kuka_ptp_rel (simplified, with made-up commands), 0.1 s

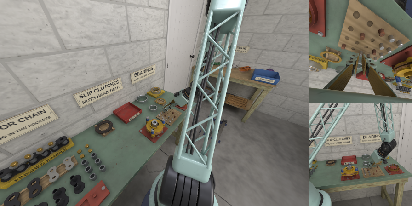R joints 70 36 129 71 43 22, 428 -466 49, 59 25 -76, -38 92 0, 13. Torso joints 26. Base. Camera 36 144 670, 51 -60 -61, -76 -65 0

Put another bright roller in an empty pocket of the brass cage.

PTP_REL {A1 0.35, A2 -1.08, A3 -0.48, A4 -1.81, A5 0.67, A6 2.04}
GRIP(8.9)
